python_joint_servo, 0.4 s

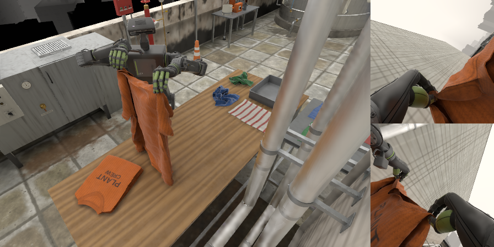R joints 117 20 -76 104 29 -82 60, 546 5 620, 85 -4 -53, 52 28 81, 0, tips 15 45 122, 22 60 125, 4 60 125, -13 54 121, -28 56 109. L joints 105 38 -72 63 71 -25 1, 739 227 616, 85 -14 -50, -43 36 -83, 0, tips 13 -40 125, 21 -49 125, 5 -51 125, -12 -47 122, -28 -49 109. Torso joints 459. Base. Camera 1466 420 1113, -72 -8 -68, -7 100 -4
right.servo_j([2.036, 0.357, -1.321, 1.808, 0.512, -1.433, 1.048])
right.gripper.move(0.000)
right.move_thumb(0.015, 0.045, 0.122)
right.move_index(0.022, 0.060, 0.125)
right.move_middle(0.004, 0.060, 0.125)
right.move_ring(-0.013, 0.054, 0.121)
right.move_little(-0.028, 0.056, 0.109)
left.servo_j([1.829, 0.665, -1.251, 1.104, 1.234, -0.436, 0.012])
left.gripper.move(0.000)
left.move_thumb(0.013, -0.040, 0.125)
left.move_index(0.021, -0.049, 0.125)
left.move_middle(0.005, -0.051, 0.125)
left.move_ring(-0.012, -0.047, 0.122)
left.move_little(-0.028, -0.049, 0.109)
torso.move(0.459)
base.move(0.000, 0.000, 0.000)

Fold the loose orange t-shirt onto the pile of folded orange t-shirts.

right.servo_j([2.027, 0.284, -1.335, 1.894, 0.543, -1.568, 1.137])
right.move_thumb(0.018, 0.067, 0.111)
right.move_index(0.020, 0.043, 0.118)
right.move_middle(0.005, 0.051, 0.121)
left.servo_j([1.758, 0.843, -1.239, 1.329, 1.190, -0.453, 0.096])
left.move_thumb(0.019, -0.074, 0.108)
left.move_index(0.019, -0.031, 0.117)
left.move_middle(0.005, -0.041, 0.121)
base.move(0.000, 0.000, -0.001)
